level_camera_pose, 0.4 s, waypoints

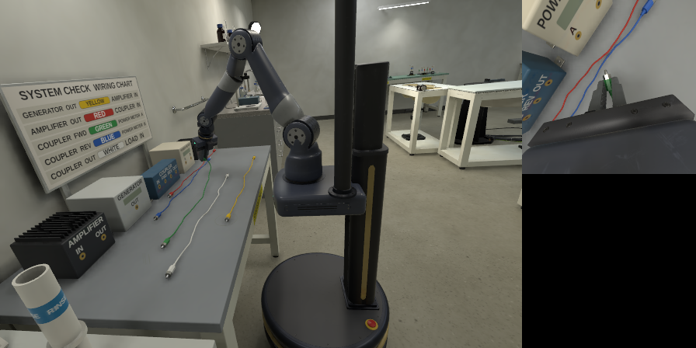R -319 367 1167, -31 90 31, 69 0 72, 13. Base. Camera 444, -4 38 92, 99 10 0
R420592542469590531569500572013 B500500500

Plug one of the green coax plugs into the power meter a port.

R414593546459590514532500595000
